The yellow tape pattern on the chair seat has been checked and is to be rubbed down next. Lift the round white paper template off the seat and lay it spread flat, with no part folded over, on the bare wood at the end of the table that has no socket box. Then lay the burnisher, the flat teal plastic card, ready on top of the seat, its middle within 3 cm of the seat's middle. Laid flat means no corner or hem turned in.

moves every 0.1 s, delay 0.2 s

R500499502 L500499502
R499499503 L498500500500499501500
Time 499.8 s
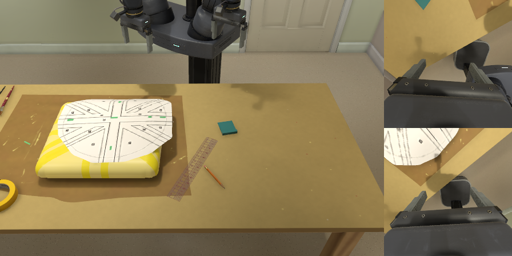C544 R445669540500600500419500558110e439577611 L532662536500600500419500558110e556568602

R497498505 L496502497499498503500
R492497510 L493505493499496506500
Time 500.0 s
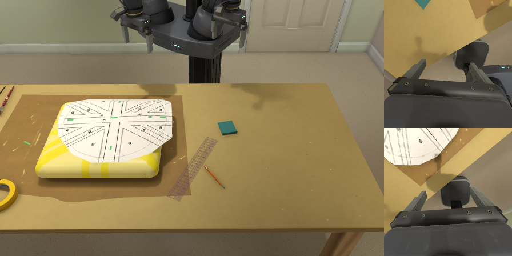C544 R445669540500600500419500558110e439577611 L532662536500600500419500558110e556568602

R489497515 L489507489499494509500
R486497520 L485510485499492512500
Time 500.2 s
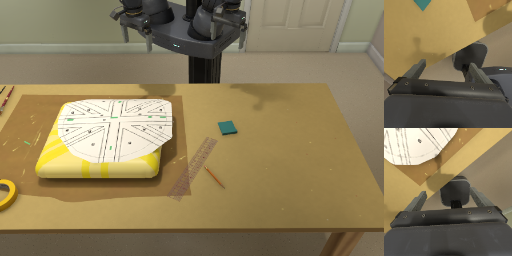C544 R445668541500600500419500558110e438576611 L531663535497600500417497556110e556568601

R483495523 L483512481498491514460
R482495523 L481513479498490515460
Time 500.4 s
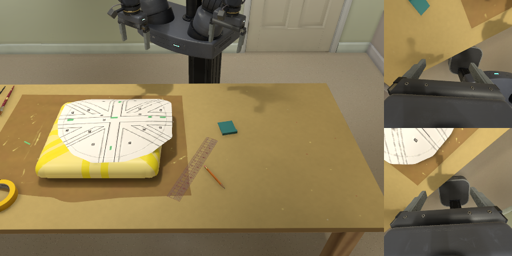C544 R442668545500600500419500558110e437575614 L528665532489599499415491552110e555568598

R484496521 L481512479498489516467
R489497516 L482512479498490516500
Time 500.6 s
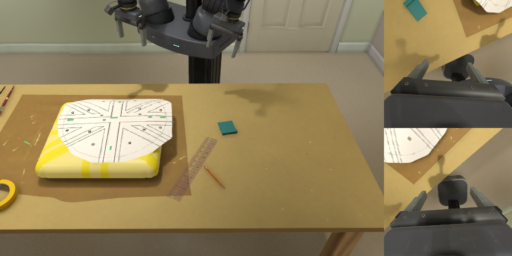C544 R438667550500600500419500558110e435573618 L524668527478597497413482546089e553567593

R493497510 L482512480498490515500
R496498506 L481512479498489515500
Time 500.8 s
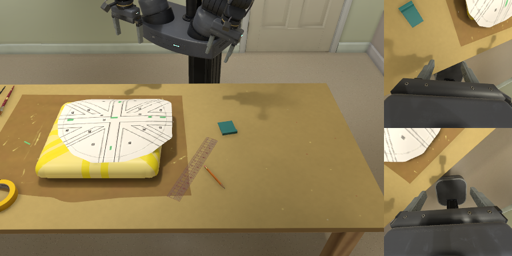C544 R435666554500600500419500558110e432571622 L520671522467594494412471539063e551567588

L481512479497489516500
L482511479497490516500
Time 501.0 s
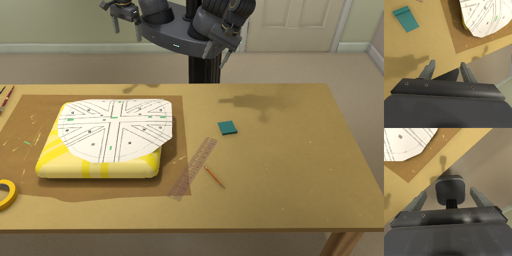C544 R433666555500600500419500558110e432570624 L516674517457590490413462532063e549567582

L482512479498489516500
L481512478498489516500
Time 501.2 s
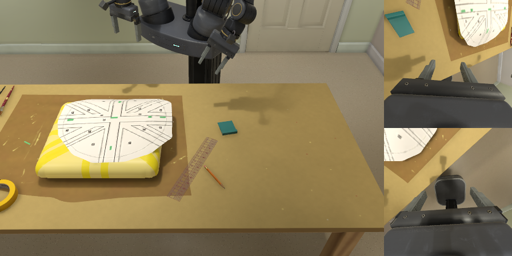C544 R433666556500600500419500558110e431570625 L512677512448584484416452526063e546569575

L481511479498490516500
L481511479498489516500
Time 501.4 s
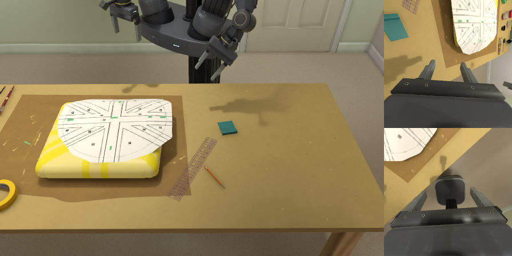C544 R433666556500600500419500558110e431570625 L508680507440577479420443520063e545571568

L482511479498489516500
L482510480498490516500
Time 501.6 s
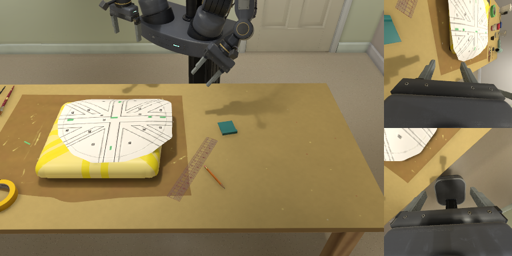C544 R433666555500600500419500558110e431570625 L504683502433569473426434515063e544574560

L482511480498489516500
L482512479498489516500
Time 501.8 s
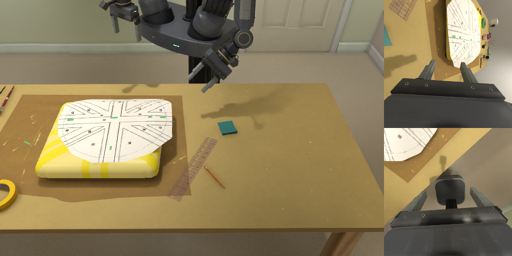C544 R433666555500600500419500558110e431570625 L500686497428561467433426510063e544578553

L482512480498489516500
L483512480498489516500
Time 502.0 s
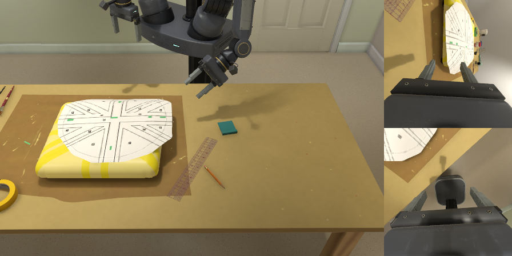C544 R433666555500600500419500558110e431570625 L496688493424551460442419506063e544584546

L483511481497489516500
L484511483498490515500
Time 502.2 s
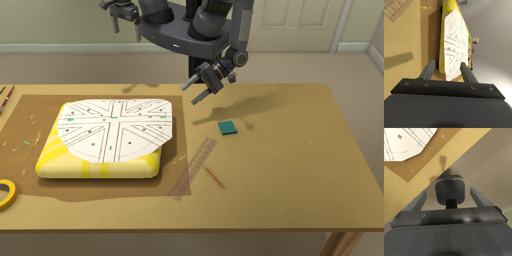C544 R433666555500600500419500558110e431570625 L492691488422541453452412502063e545590539

L486510486498491513500
L490507491499493509500
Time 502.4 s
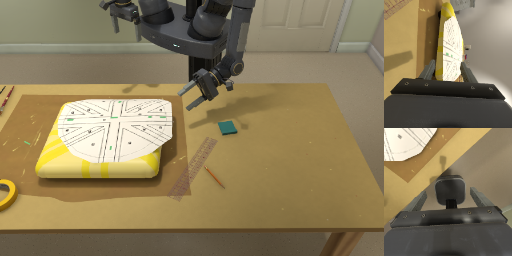C544 R433666555500600500419500558110e431570625 L488694484422531446463407500063e545598533

L493505494499495506500
L495502497499498504500
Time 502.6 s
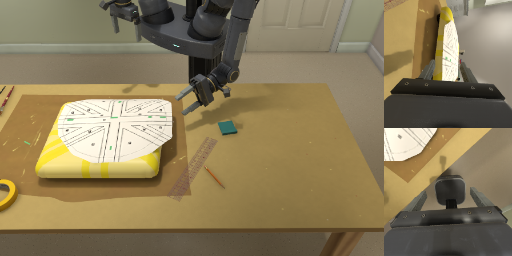C544 R433666555500600500419500558110e431570625 L486697481423524441471404499063e544605528

hold
hold
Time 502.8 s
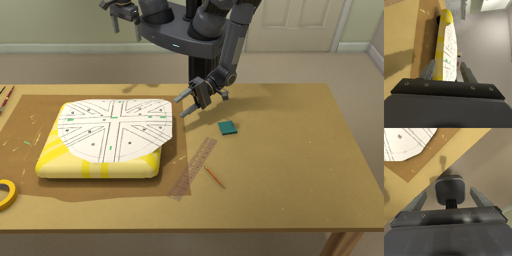C544 R433666555500600500419500558110e431570625 L484698479424520439475403499063e544609526

hold
hold
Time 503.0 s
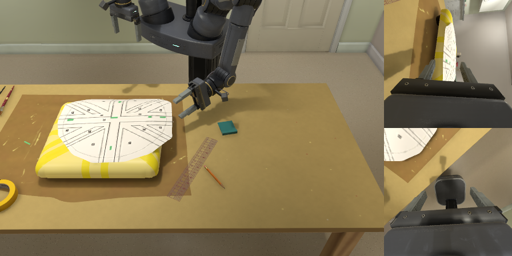C544 R433666555500600500419500558110e431570625 L484698479423519439476403499063e544610525

hold
R500499503 L499498503
hold
R499499502
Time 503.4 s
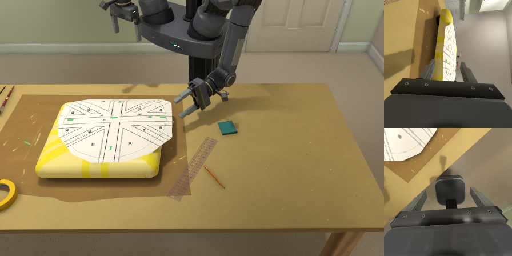C544 R433666556500600500419500558110e431570625 L484698479423520439476403499063e544610525

hold
hold
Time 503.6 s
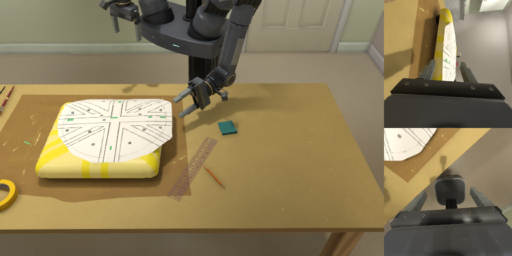C544 R433666556500600500419500558110e431570625 L484698479423520439476403499063e544610526

L497499498
L494500495
L489502491
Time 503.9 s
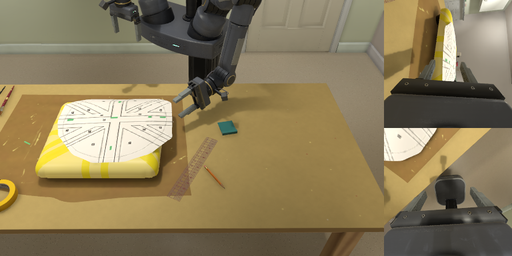C544 R433666556500600500419500558110e431570625 L484698479423520439476403499063e544610526

L484502488
L482502486
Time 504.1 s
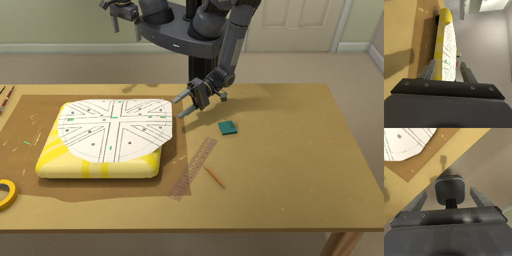C544 R433666556500600500419500558110e431570625 L483698478423520439476403499063e543610525

L483503486
L488502489
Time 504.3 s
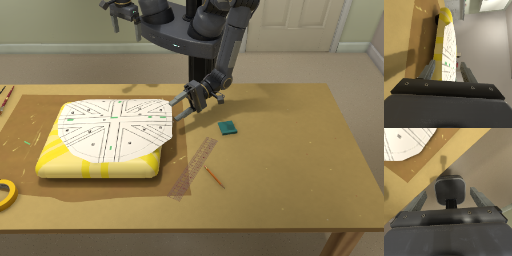C544 R433666556500600500419500558110e431570625 L479699475423520439476403499063e541612524

L492501494
hold
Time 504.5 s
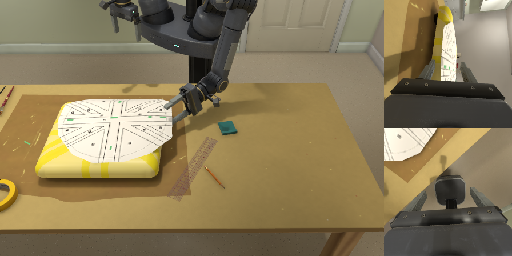C544 R433666556500600500419500558110e431570625 L475699472423519439476403499063e539613523

L499499500
L500499501500500500460
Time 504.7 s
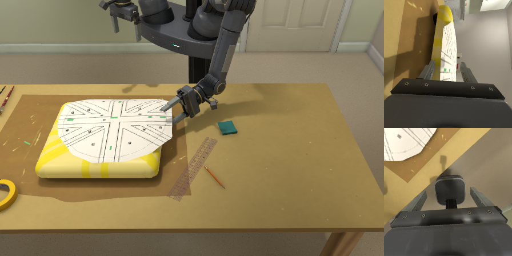C544 R433666556500600500419500558110e431570625 L474700470423519439476403499063e538614522

L500499501500500500460
L500499501500500500460
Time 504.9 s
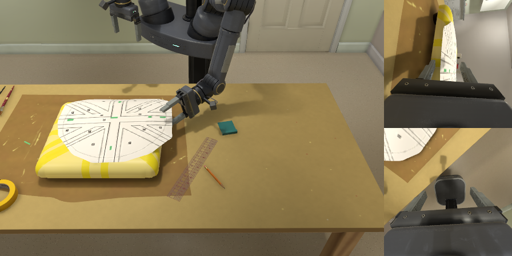C544 R433666556500600500419500558110e431570625 L473700470423520439476403499063e537614522

hold
L500498501500500500460
L500498501500500500460
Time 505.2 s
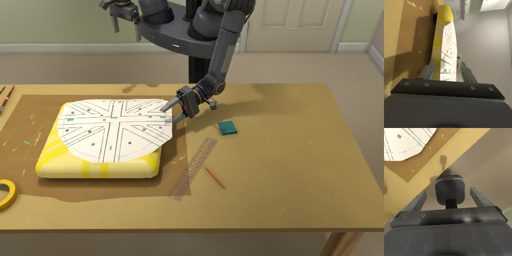C544 R433666556500600500419500558110e431570625 L473700470423520439476403499058e537614522

L500499501500500500470
hold
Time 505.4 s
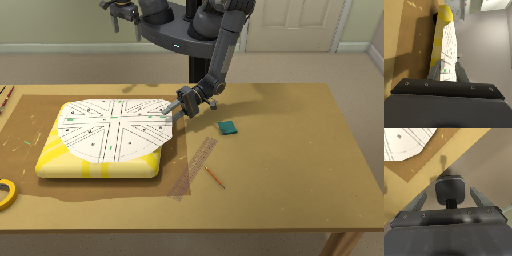C544 R433666556500600500419500558110e431570625 L473700470423520439476403499030e537614522

hold
hold
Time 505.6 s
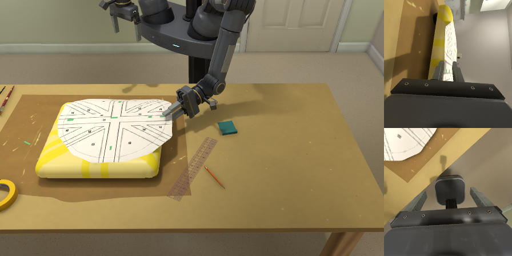C544 R433666556500600500419500558110e431570625 L473700470423520439476403499014e537614522

hold
hold
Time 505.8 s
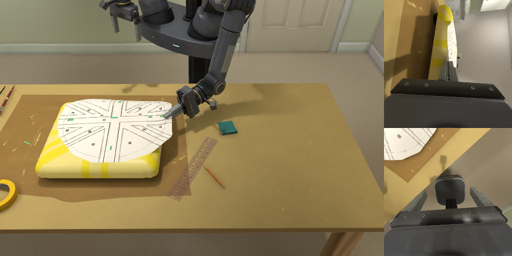C544 R433666556500600500419500558110e431570625 L473700470423520439476403499002e537614522

hold
L501493501500500498500
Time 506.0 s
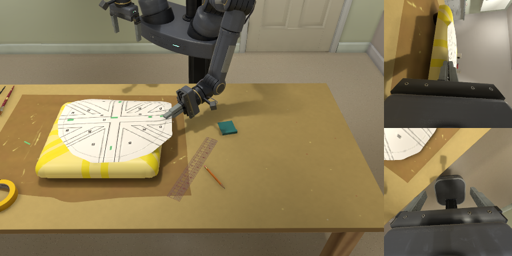C544 R433666556500600500419500558110e431570625 L473700470423520439476403499002e537614522

L502486501500500496500
L504475500500500493500
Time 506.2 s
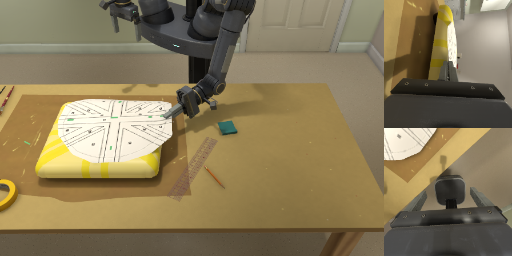C544 R433666556500600500419500558110e431570625 L473700470423520439476403499002e537614522

L506466498500499490500
L510458495501499487500
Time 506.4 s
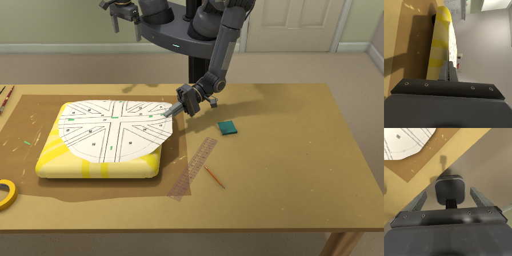C544 R433666556500600500419500558110e431570625 L474697469424522439473404499002e537610524

L513452493501498485500
L517451492501496484500
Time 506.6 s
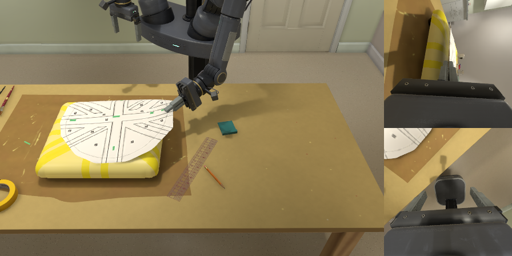C544 R433666556500600500419500558110e431570625 L475690469426527438466406498002e537602529

L520453490502495485500
L523455488502494487500
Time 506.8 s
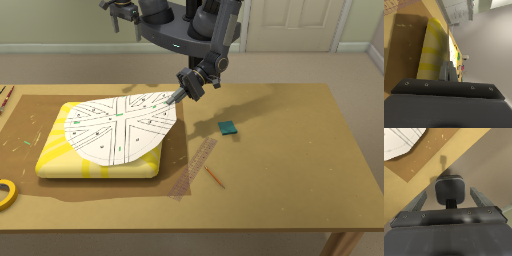C544 R433666556500600500419500558110e431570625 L478680467430536438456410497002e538591537

L526455486501494488500
L527458485501494491500
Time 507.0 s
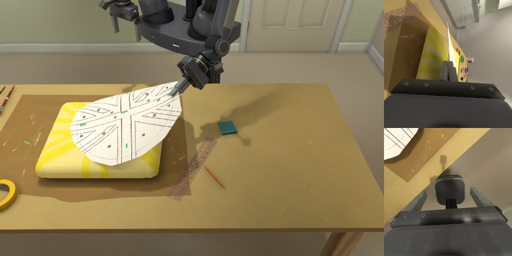C544 R433666556500600500419500558110e431570625 L482670465437544436446416494002e539582547

L529460483501493493500
L531462483501493496500
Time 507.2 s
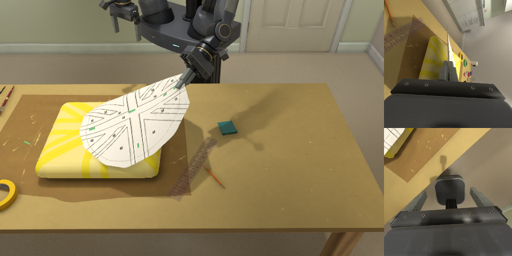C544 R433666556500600500419500558110e431570625 L488660462444550434439421491002e542577554

L532463482500493498500
L536464480500493499500
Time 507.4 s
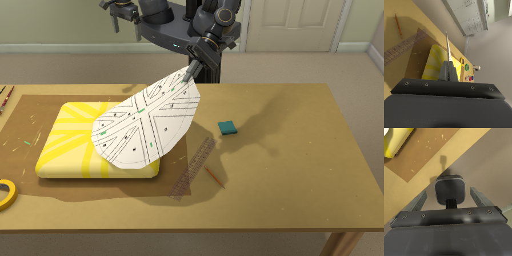C544 R433666556500600500419500558110e431570625 L495651457451554431436424487002e542574559

L537468479500493499500
L540470477500493500500
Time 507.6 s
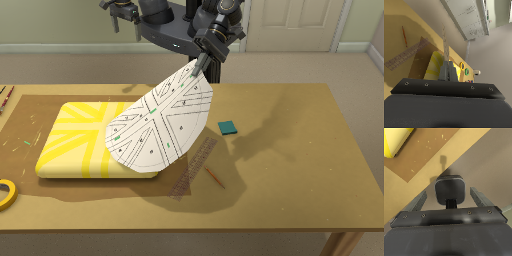C544 R433666556500600500419500558110e431570625 L502643453455554429436425484002e541573562

L541472477500493500500
L543475476500493500500
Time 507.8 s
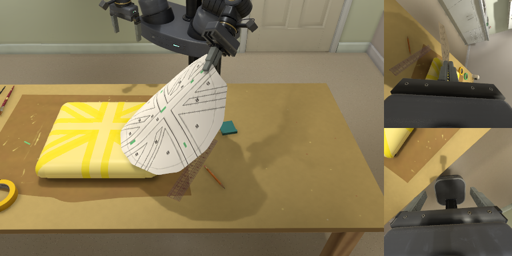C544 R433666556500600500419500558110e431570625 L510636448459554427436426481002e540572563

L543479476500493500500
L545482475500493500500
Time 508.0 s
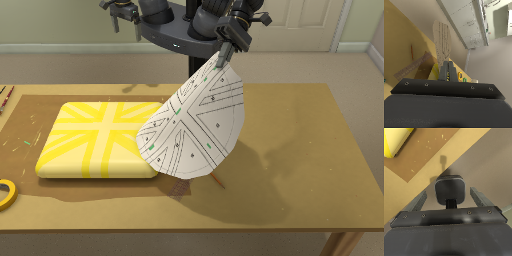C544 R433666556500600500419500558110e431570625 L519630443463555425437426477002e540573561

L545485474500493500500
L545488474499493500500
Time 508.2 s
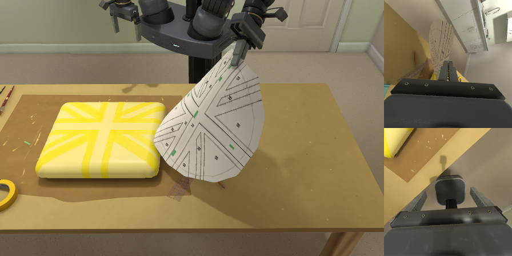C544 R433666556500600500419500558110e431570625 L529625437466555423439426474002e539574558

L548491473499493500500
L543494476500493500500
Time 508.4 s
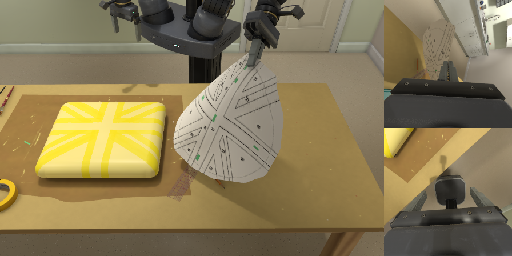C544 R433666556500600500419500558110e431570625 L538622431470555422440426470002e539578553

L536496480500494500500
L527496485499496499500
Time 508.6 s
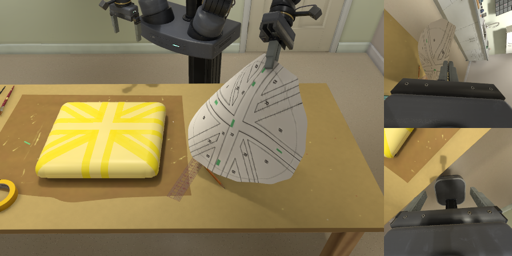C544 R433666556500600500419500558110e431570625 L549621425474555420442426468002e541583546

L518498491499497500500
L509498497
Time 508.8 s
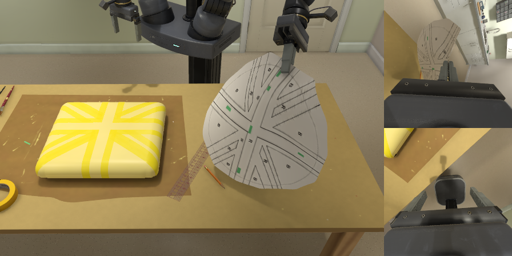C544 R433666556500600500419500558110e431570625 L557620420478555420443426465002e542588540

hold
hold
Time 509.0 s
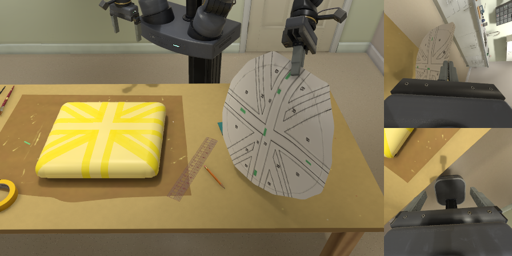C544 R433666556500600500419500558110e431570625 L562620417480555419444426464002e544592538

hold
hold
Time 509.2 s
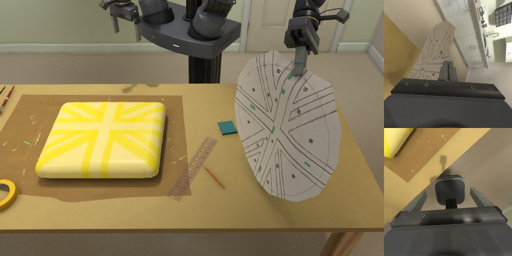C544 R433666556500600500419500558110e431570625 L562620417480554419444425464002e544593537

hold
hold
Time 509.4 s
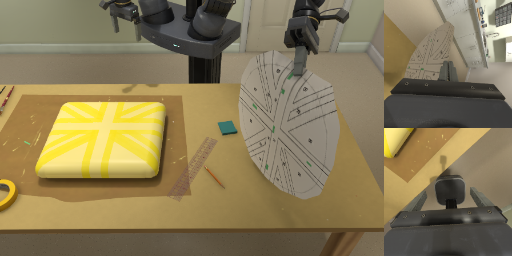C544 R433666556500600500419500558110e431570625 L562620417480554419444425464002e544592537

hold
hold
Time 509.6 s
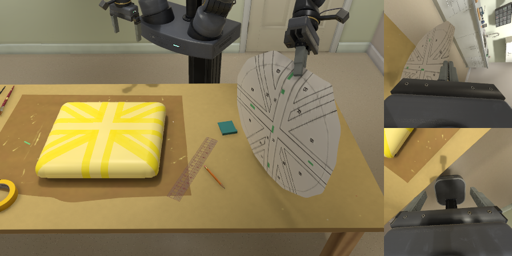C544 R433666556500600500419500558110e431570625 L562620417480554419444425464002e544592537

hold
hold
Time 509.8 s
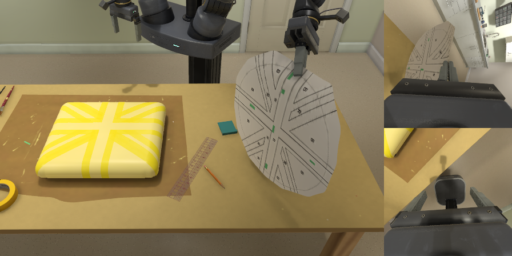C544 R433666556500600500419500558110e431570625 L562620417480554419444425464002e544592537

hold
hold
